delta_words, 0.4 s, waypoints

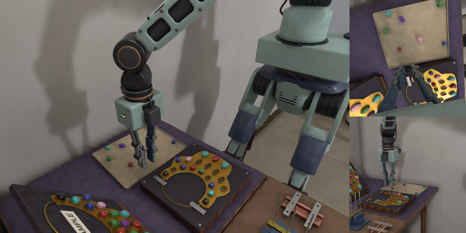R -86 430 477, 0 100 0, 68 0 73, 20. Base. Camera 494, -2 54 84, 100 3 0

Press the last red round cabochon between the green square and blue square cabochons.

R left 53 down 18 away 31 tipaway 0 B500500500
